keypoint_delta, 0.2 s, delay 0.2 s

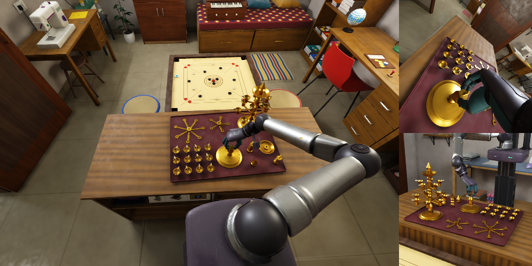R 171 821 493, 1 100 -1, -99 1 12, 20, tips 17 28 124, 24 63 125, 5 63 125, -10 43 56, -22 42 51. Base. Head -6 54. Camera 1717, 0 81 58, 100 0 0

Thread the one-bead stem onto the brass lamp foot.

R499499501479500489521499514t499522493i498490497m501490496r500500500l501499501 B500500500 E500500
